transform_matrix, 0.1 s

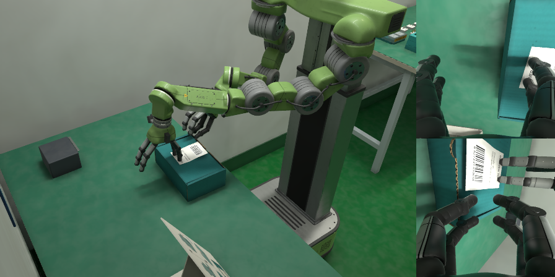R 503 -92 920, 78 11 -61, 61 8 79, 21, tips 19 -19 146, 18 19 147, -18 19 146, -18 -19 146. L 671 -34 903, 13 -1 -99, -99 4 -13, 126, tips 18 70 148, 18 -74 147, -18 -74 146, -18 71 147. Base. Camera 1136 931 1830, -45 -65 -62, -83 56 1
right matrix: -0.136 0.607 0.783 0.503 0.991 0.076 0.112 -0.092 0.008 0.791 -0.612 0.920; gripper: 0.021; thumb: 0.019 -0.019 0.146; index: 0.018 0.019 0.147; middle: -0.018 0.019 0.146; ring: -0.018 -0.019 0.146
left matrix: -0.037 -0.990 0.133 0.671 -0.999 0.036 -0.011 -0.034 0.006 -0.134 -0.991 0.903; gripper: 0.126; thumb: 0.018 0.070 0.148; index: 0.018 -0.074 0.147; middle: -0.018 -0.074 0.146; ring: -0.018 0.071 0.147
base: 0.000 0.000 0.000

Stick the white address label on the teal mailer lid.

right matrix: -0.136 0.668 0.732 0.524 0.991 0.095 0.097 -0.098 -0.005 0.738 -0.675 0.901
left matrix: -0.036 -0.985 0.170 0.672 -0.999 0.035 -0.007 -0.033 0.001 -0.170 -0.985 0.892; gripper: 0.114; thumb: 0.017 0.064 0.150; ring: -0.018 0.062 0.150
